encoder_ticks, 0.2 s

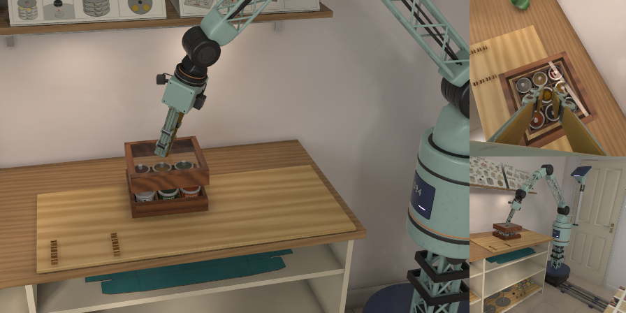R joints 5 40 97 -19 27 42, 932 -136 178, 29 -18 -94, -53 -85 0, 22. Torso joints 158. Camera 1190 1565 1066, -24 -85 -47, -97 26 2
2109,2501,3147,1828,2354,2530,22,158

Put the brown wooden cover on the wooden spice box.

2109,2502,3150,1821,2349,2540,1,158
